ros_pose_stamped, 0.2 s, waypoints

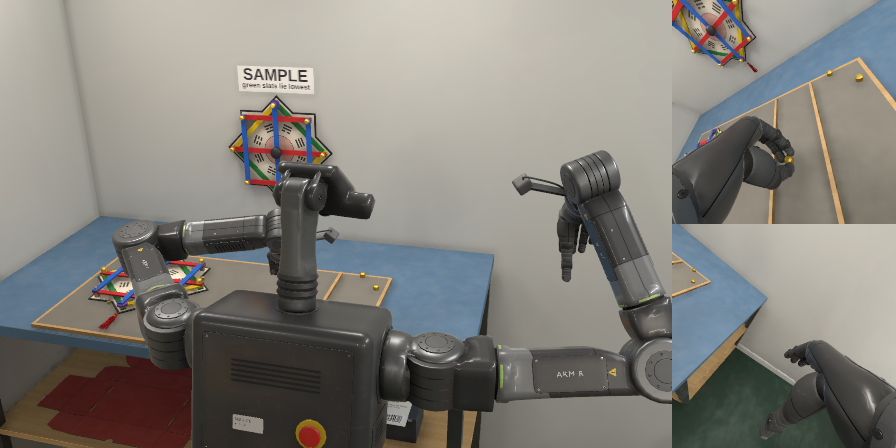R 365 -414 277, 0 0 -100, 100 0 0, 96, tips 15 -12 123, 21 106 124, 4 106 125, -13 107 122, -28 104 102. L 505 162 73, 0 0 -100, -94 -34 0, 6, tips 15 -36 124, 24 -58 126, 6 -56 125, -10 -42 59, -22 -40 54. Base. Camera -858 -352 853, 88 26 -39, 28 -96 -3
right_pose: {position: {x: 0.3650, y: -0.4135, z: 0.2769}, orientation: {x: -0.707, y: -0.707, z: 0.000, w: 0.001}}
right_gripper: {position: 0.0960}
right_thumb: {thumb_x: 0.0150, thumb_y: -0.0120, thumb_z: 0.1231}
right_index: {index_x: 0.0211, index_y: 0.1056, index_z: 0.1242}
right_middle: {middle_x: 0.0040, middle_y: 0.1062, middle_z: 0.1253}
right_ring: {ring_x: -0.0125, ring_y: 0.1067, ring_z: 0.1216}
right_little: {little_x: -0.0281, little_y: 0.1044, little_z: 0.1022}
left_pose: {position: {x: 0.5048, y: 0.1621, z: 0.0727}, orientation: {x: 0.819, y: -0.574, z: 0.001, w: 0.001}}
left_gripper: {position: 0.0057}
left_thumb: {thumb_x: 0.0145, thumb_y: -0.0360, thumb_z: 0.1241}
left_index: {index_x: 0.0245, index_y: -0.0576, index_z: 0.1259}
left_middle: {middle_x: 0.0060, middle_y: -0.0557, middle_z: 0.1246}
left_ring: {ring_x: -0.0100, ring_y: -0.0419, ring_z: 0.0590}
left_little: {little_x: -0.0216, little_y: -0.0404, little_z: 0.0539}
base: {forward: 0.0000, left: 0.0000, turn_left: 0.000}

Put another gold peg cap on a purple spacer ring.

right_pose: {position: {x: 0.3650, y: -0.4131, z: 0.2770}, orientation: {x: -0.707, y: -0.707, z: 0.000, w: 0.001}}
left_pose: {position: {x: 0.5236, y: 0.2042, z: 0.0746}, orientation: {x: 0.825, y: -0.565, z: 0.001, w: 0.001}}
left_gripper: {position: 0.0000}
left_thumb: {thumb_x: 0.0153, thumb_y: -0.0421, thumb_z: 0.1221}
left_index: {index_x: 0.0233, index_y: -0.0531, index_z: 0.1245}
left_middle: {middle_x: 0.0060, middle_y: -0.0542, middle_z: 0.1237}
left_ring: {ring_x: -0.0101, ring_y: -0.0421, ring_z: 0.0589}
left_little: {little_x: -0.0211, little_y: -0.0399, little_z: 0.0541}
